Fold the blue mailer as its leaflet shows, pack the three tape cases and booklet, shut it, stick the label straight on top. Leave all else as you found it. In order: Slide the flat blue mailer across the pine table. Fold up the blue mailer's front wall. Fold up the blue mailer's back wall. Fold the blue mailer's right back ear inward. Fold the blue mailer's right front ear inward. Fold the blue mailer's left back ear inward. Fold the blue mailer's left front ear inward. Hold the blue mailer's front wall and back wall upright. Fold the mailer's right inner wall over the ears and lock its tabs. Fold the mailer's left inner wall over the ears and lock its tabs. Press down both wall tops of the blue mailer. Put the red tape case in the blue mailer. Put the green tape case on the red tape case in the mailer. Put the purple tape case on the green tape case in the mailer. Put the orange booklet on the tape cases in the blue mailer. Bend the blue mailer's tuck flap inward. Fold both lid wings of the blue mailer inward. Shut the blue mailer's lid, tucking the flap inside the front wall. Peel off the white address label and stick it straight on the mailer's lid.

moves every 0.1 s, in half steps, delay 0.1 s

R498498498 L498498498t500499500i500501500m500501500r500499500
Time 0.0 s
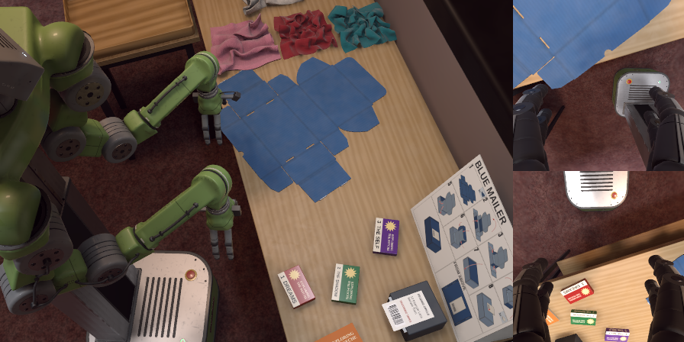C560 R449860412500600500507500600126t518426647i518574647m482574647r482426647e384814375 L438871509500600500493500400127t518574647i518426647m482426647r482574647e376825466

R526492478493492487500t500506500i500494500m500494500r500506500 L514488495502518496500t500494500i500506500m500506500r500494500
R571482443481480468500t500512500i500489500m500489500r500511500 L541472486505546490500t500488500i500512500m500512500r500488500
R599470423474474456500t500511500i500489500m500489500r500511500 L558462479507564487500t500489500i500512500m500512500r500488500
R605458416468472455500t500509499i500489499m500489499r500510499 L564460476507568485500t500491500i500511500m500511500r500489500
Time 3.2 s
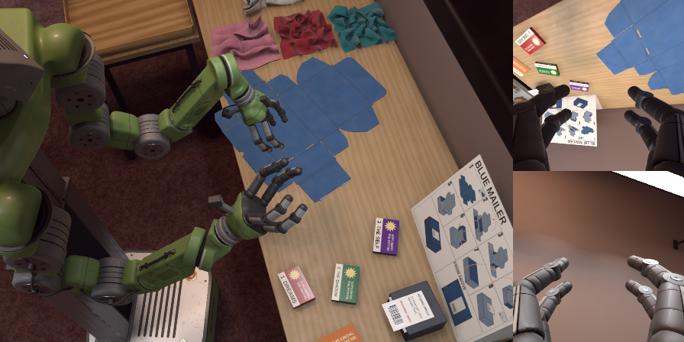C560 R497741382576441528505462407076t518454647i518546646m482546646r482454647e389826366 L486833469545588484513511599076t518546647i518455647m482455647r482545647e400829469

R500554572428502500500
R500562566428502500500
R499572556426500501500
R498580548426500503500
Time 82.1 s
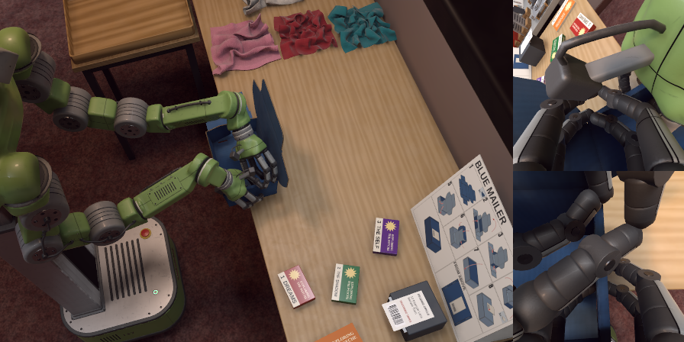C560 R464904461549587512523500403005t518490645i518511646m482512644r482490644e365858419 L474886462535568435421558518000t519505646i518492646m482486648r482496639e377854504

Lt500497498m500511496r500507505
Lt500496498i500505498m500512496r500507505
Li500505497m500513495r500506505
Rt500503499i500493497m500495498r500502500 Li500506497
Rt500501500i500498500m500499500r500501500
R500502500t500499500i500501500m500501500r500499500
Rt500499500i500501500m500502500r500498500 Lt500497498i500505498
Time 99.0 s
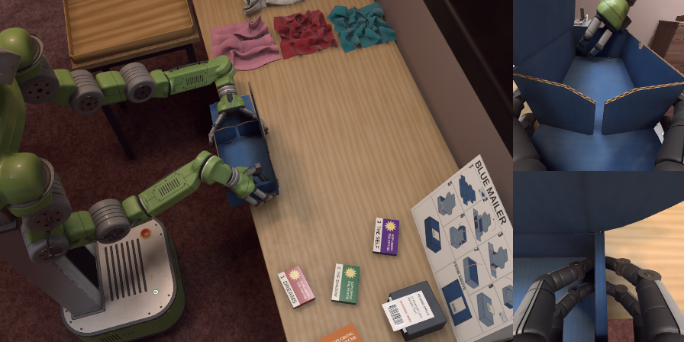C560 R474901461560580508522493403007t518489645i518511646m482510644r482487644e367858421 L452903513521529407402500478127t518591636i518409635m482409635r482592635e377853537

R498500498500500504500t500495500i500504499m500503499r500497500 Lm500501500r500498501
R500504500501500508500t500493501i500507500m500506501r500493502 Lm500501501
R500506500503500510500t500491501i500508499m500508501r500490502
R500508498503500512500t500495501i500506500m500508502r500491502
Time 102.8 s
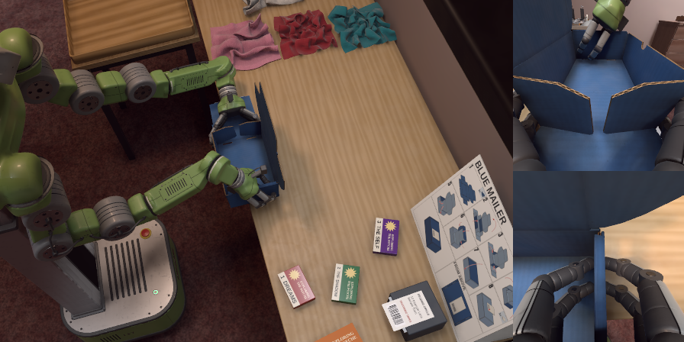C560 R474904460553584508522496403006t518489644i518511644m482510643r482487644e370857422 L452903512521529407402500478127t519589636i518410636m482414639r482586638e377853536

R492508501499500484500
R492512501501500488500i500495498r500501500
R492520501501500492500t500501500i500494498
R494526501501500492500m500496498 Lr500491504
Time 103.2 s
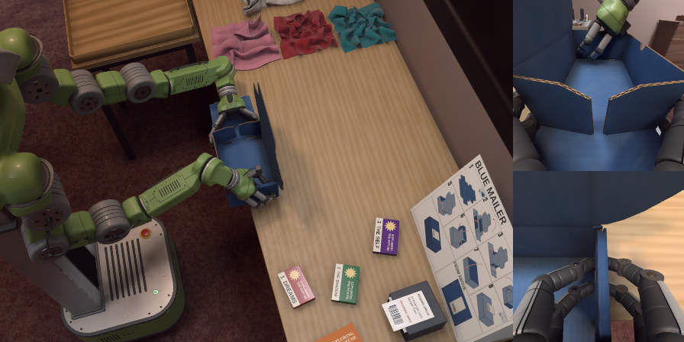C560 R474904461561579508521493403007t518489644i518512644m482511643r482488644e367859421 L452903512521529407402501478127t519586638i518413638m482415639r482586638e377853536

R494532499501498492500r500502499 Lt500497502i500505503m500509504r500491504
R492536499501498490500i500494497 Li500504502
R494538497m500495499 Lr500492504
R494538497m500495499 Lt500498501i500503501m500507503r500494503
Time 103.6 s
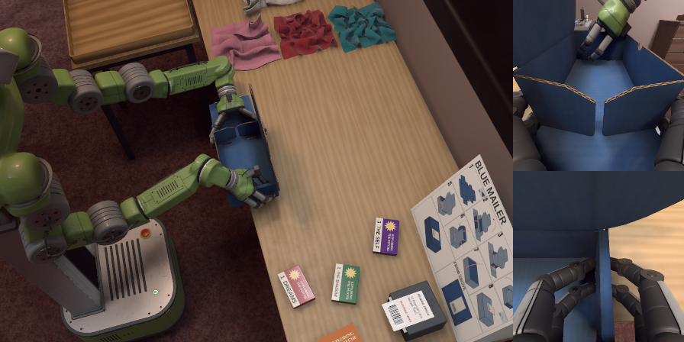C560 R474904461563577508521493403008t518490644i518514645m482512643r482489643e366860421 L452903512522529407403501478127t519586638i518414638m482416639r482586638e377854536

Lt500499501i500501501m500505503r500495503
Lm500505502r500495502
Lt500499501i500500501r500494503
Lm500504502r500495502
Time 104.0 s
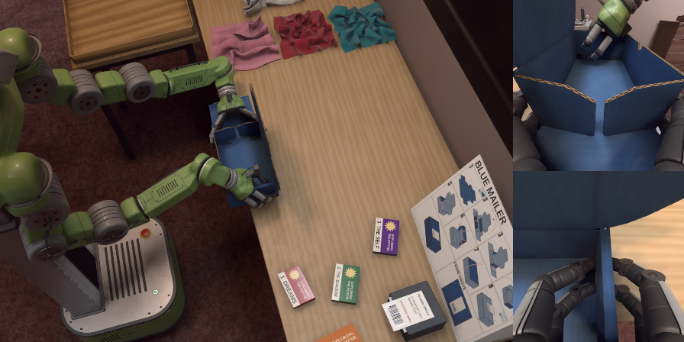C560 R474904461563577507521492402008t518490644i518514645m482512644r482490642e366860421 L452903512522529407403501478127t519587638i518413638m482416639r482586638e377853536

Lt500499500i500499500m500503501r500497502
Lt501500500i500499499m500502501
hold
Lt500499501i500501501m500503502r500494503
Li500504502r500493503
hold
Lt500499500r500496502
Li500501501r500497502
Lt499500500m500503501r500496502
Lt500498501i500503502m500505502r500492504
R493536495503496494500 Li500506503m500506503r500491505
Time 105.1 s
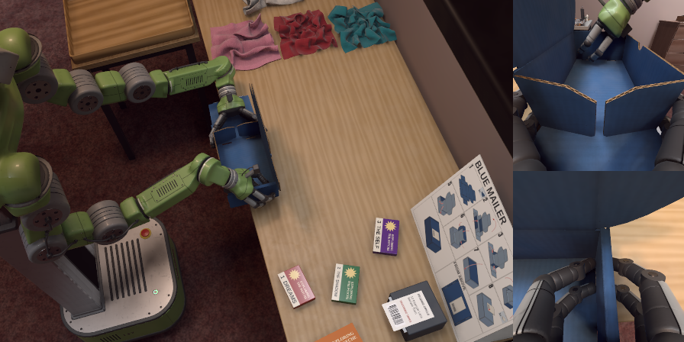C560 R474904461563577507520492402008t518490644i518514645m482513644r482490642e366860421 L452903512521529407402500478127t519587638i518414638m482416639r482586638e377853536

Lm500505502r500491504
Rr500500501 Li500505502
Li500503502r500491504
Lt500498502i500504502m500506503r500490505
Lt500497502i500506503m500507504r500489505
hold
Lt500498501i500505502m500506503r500491504
Lt500499500i500503501m500505502r500493503
Li500501501m500504502r500494503
Li500502501r500492504
Lt500497501i500505503m500507503r500489505
Lt500497502i500507504m500508504r500488506
hold
Lr500488506
Lm500507503
Lt500498501i500505503m500506503r500491505
Lt500499500i500503502m500504502r500492504
Lt500501500m500503501r500493503
Li500502501m500502501
Lr500492504
Lm500502501r500493503
Lt500499500i500502501m500501501r500494503
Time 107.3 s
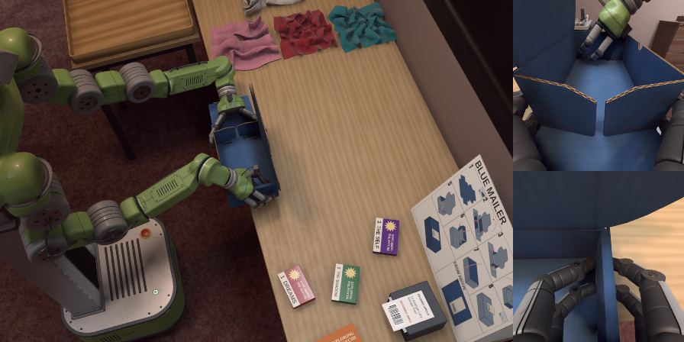C560 R474904461563577507520492402008t518490644i518514645m482513644r482490642e366860421 L452903512521529407402500478127t519588637i518414638m482415639r482586638e377853536

Rt500498500i500495498m500497499r500498501 Li500501501r500495503
Rt500493501i500502500m500504501r500493503
Rt500489502i500507501m500509502r500489504 Li500504502m500504502r500492504
Ri500508502m500509503r500488505 Lt500499501i500506503m500505502r500491505
Rt500494502m500507502r500485506 Lt500497502i500504502m500506503r500494503
R493534493i500503501m500503501r500482507
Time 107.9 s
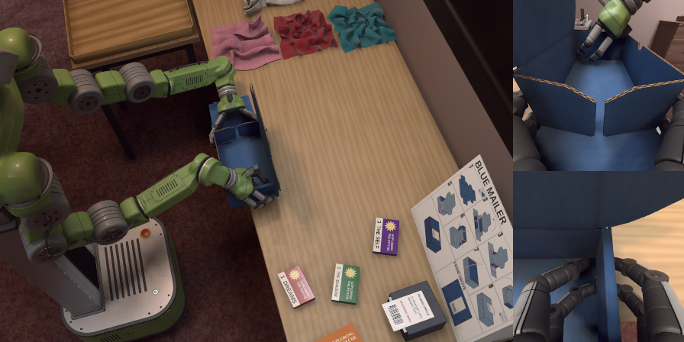C560 R474904461564577507521492402023t518480646i518519646m482519646r482490642e366860421 L452903512521529407402500478127t519588637i518414638m482415639r482586638e377853536

Rr500479507 Lm500504502r500495502
Rr500477507 Lt500499501i500502501r500496502
R493526495r500475508 Li500501500m500503501
R493514495r500473508 Lt500499500m500502501
R495504494r500471507 Lt500499500i500500501m500501501r500497502
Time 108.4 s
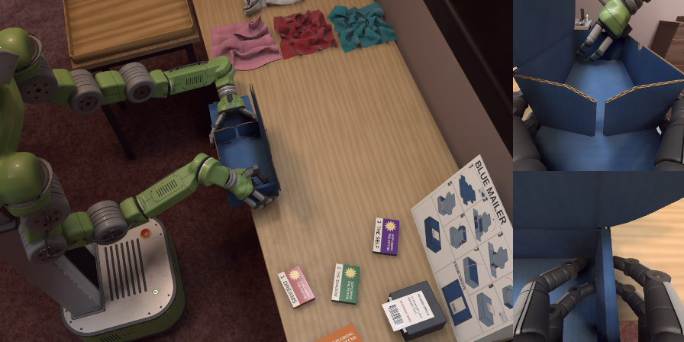C560 R473904461564577507521492402028t518478647i518522647m482522647r482487644e366860420 L452903512521529407402500478127t519588638i518414638m482416639r482587638e377853536

R495498494r500472506 Li500500501m500502501r500496502
R496498496r500476504 Lt500497502i500505503m500506503r500493504
Li500508503m500508503r500491504
Rr500493500 Li500507503m500506503r500492504
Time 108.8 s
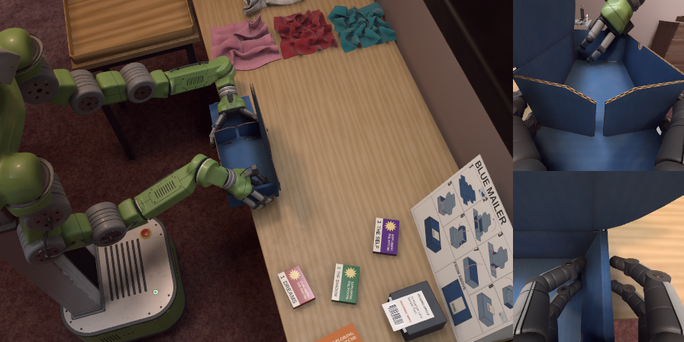C560 R473902461565576509521493403029t518477647i518522647m482522647r482465650e364860419 L452903512521529407402500478127t519587638i518413638m482416639r482587638e377853536

R498506498r500498500 Li500503502m500505502r500493503
Rt500501499i500497500m500497500r500503498 Lt500499501i500501501m500503502r500495502
R500504500498500498500i500495500m500495500r500510498 Li500501501m500501501r500498501
R502502500494500497500t500501500i500495500m500494500r500511498 Lt500500499i500501500m500500499r500501500
